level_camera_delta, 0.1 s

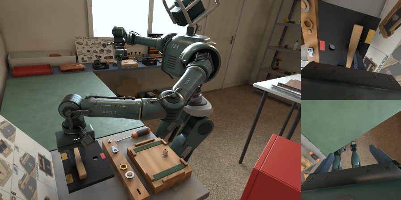R -168 323 1105, 0 100 0, -19 0 98, 110. L -213 476 484, 0 100 0, -86 0 -51, 19. Base. Camera 1376, 3 43 90, 100 -7 0

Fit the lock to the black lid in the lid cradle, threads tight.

R500500500 L500491500500500500481
